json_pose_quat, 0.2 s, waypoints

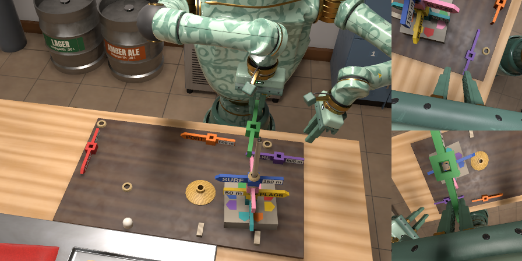R 518 -81 1131, 1 -1 -100, -29 -96 0, 9. L 483 94 980, -5 -34 -94, -99 15 0, 24. Base. Camera 1270 -294 1890, -67 6 -74, 9 100 -1
{"right": {"position": [0.518, -0.081, 1.131], "rotation": [0.002, 0.990, -0.144, 0.005], "gripper": 0.009}, "left": {"position": [0.483, 0.094, 0.980], "rotation": [0.132, 0.643, -0.745, 0.117], "gripper": 0.024}, "base": [0.000, 0.000, 0.000]}

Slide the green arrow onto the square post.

{"right": {"position": [0.515, -0.071, 1.132], "rotation": [0.002, 0.997, -0.080, 0.005], "gripper": 0.000}}
